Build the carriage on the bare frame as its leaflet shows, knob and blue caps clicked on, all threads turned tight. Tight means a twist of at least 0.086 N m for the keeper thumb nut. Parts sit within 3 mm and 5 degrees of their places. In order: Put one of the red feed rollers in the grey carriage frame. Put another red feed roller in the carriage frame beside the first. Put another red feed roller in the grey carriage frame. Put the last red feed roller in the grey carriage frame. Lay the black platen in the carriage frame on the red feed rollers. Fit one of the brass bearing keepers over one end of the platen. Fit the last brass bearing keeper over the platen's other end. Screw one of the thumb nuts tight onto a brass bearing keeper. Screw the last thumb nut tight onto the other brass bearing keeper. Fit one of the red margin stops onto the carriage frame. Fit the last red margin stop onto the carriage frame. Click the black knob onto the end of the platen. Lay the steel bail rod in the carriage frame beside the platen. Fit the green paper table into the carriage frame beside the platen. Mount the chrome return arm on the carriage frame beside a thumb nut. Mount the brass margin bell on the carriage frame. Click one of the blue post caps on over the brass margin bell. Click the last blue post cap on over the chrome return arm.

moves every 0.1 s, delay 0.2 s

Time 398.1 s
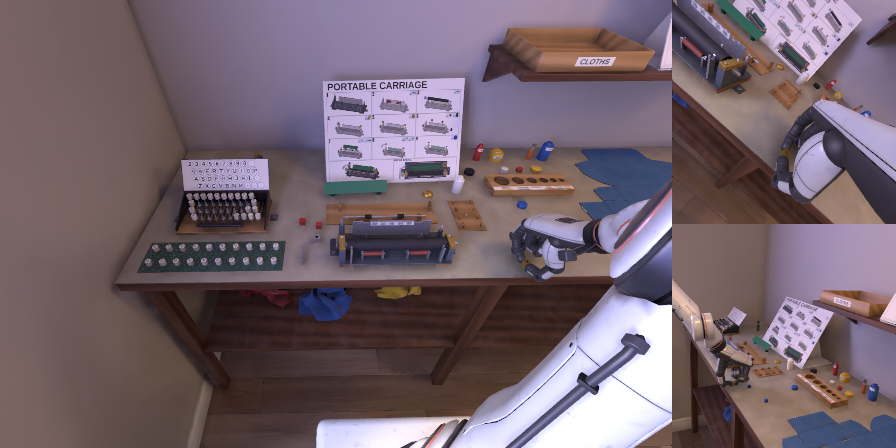C545 R616652370501600501481500598002t524549654i526581656m509562592r486558582l470558574e561535280

R480461504500509501500i501495498r500502499
R469472507499514500500t501507498i501494497r500502499
R462487509500517500500i501493497
R460496510500518500500t502508497i501492496
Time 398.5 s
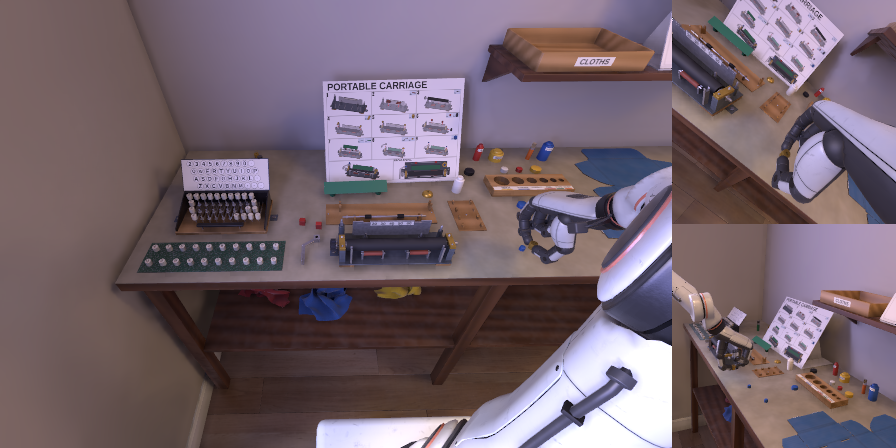C545 R612635371500600501487499599002t524549654i526581656m509564589r486560580l469559572e552532273

R463499509500517500500t501509497i501491496
R466499508500515500500t501509496
R470500507500513500500t501509496
R472499507500513500500
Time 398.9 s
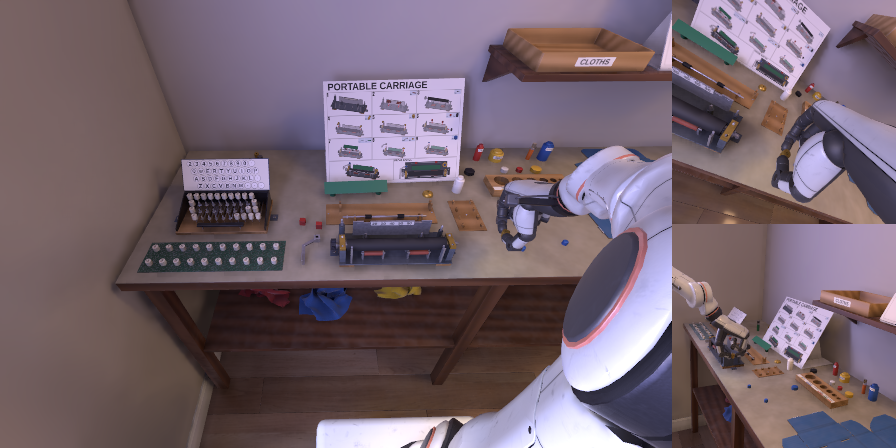C545 R596632375501600500513500599001t525550654i526581656m509564589r486561580l469559572e542530263

R474499507501512500500
R474499506501512501500
R474501506500512501500
R475505506500512500500
